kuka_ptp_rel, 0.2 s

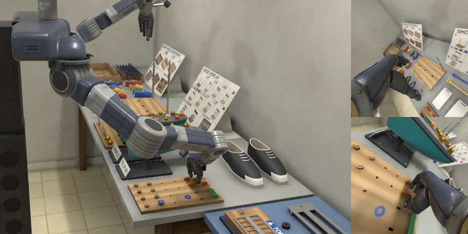R joints 46 66 -97 59 115 -66 -89, 511 -192 24, 0 6 -100, -1 100 6, 9, tips 17 30 107, 18 64 108, 7 44 74, -10 41 66, -22 39 59. L joints 56 100 -58 54 44 -104 53, 540 558 429, -1 0 -100, -34 -94 0, 96, tips 15 12 123, 21 -106 124, 4 -106 125, -13 -107 122, -28 -104 102. Torso joints 644. Base. Camera -42 -1451 753, 33 88 -33, 94 -33 6

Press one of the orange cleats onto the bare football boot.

R: PTP_REL {A1 -0.37, A2 -0.31, A3 0.21, A4 -0.89, A5 0.15, A6 -0.38, A7 -0.51}
R: GRIP(8.1)
